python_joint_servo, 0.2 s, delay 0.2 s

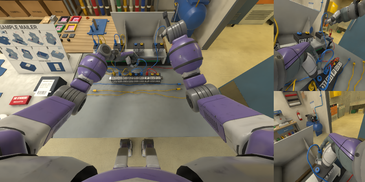R joints 57 13 -21 83 -4 -65 92, 698 -162 206, 59 42 -69, 58 -82 0, 2, tips 17 35 107, 18 59 108, 6 45 63, -10 43 56. L joints 55 15 -30 64 78 -61 -5, 545 -7 95, -34 -65 -68, -89 46 0, 2, tips 18 -35 106, 18 -58 107, 6 -45 62, -10 -43 56. Torso joints 488. Base. Head 0 63. Camera 119 0 559, 45 0 -89, 0 -100 0
right.servo_j([0.987, 0.219, -0.371, 1.444, -0.072, -1.132, 1.605])
right.gripper.move(0.002)
right.move_thumb(0.017, 0.035, 0.107)
right.move_index(0.018, 0.059, 0.108)
right.move_middle(0.006, 0.045, 0.063)
right.move_ring(-0.010, 0.043, 0.056)
left.servo_j([0.964, 0.256, -0.519, 1.124, 1.366, -1.070, -0.080])
left.gripper.move(0.002)
left.move_thumb(0.018, -0.035, 0.106)
left.move_index(0.018, -0.058, 0.107)
left.move_middle(0.006, -0.045, 0.062)
left.move_ring(-0.010, -0.043, 0.056)
torso.move(0.488)
base.move(0.000, 0.000, 0.000)
head.move(0.001, 1.100)

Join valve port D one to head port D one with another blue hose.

right.servo_j([0.987, 0.219, -0.432, 1.447, -0.091, -1.146, 1.665])
right.gripper.move(0.000)
right.move_thumb(0.018, 0.041, 0.104)
right.move_index(0.019, 0.053, 0.106)
right.move_middle(0.006, 0.045, 0.062)
left.servo_j([0.898, 0.269, -0.481, 1.153, 1.426, -1.065, -0.121])
left.gripper.move(0.001)
left.move_thumb(0.018, -0.039, 0.104)
left.move_index(0.019, -0.053, 0.105)
left.move_ring(-0.010, -0.043, 0.055)
head.move(0.003, 1.097)
